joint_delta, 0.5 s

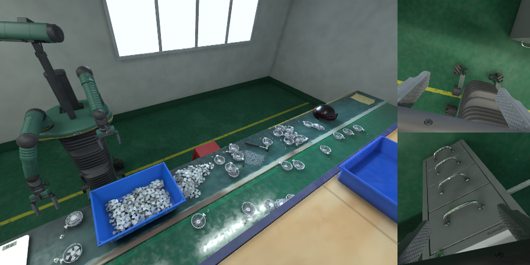R joints 1 81 -21 106 -28 -46 -137, 508 -329 164, 55 0 -84, 21 97 13, 110. L joints 0 17 0 115 0 48 1, 441 193 505, 0 0 -100, 0 -100 0, 110. Torso joints 629. Base. Camera 1560 213 1432, -64 43 -64, 53 85 4

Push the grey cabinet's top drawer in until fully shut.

done
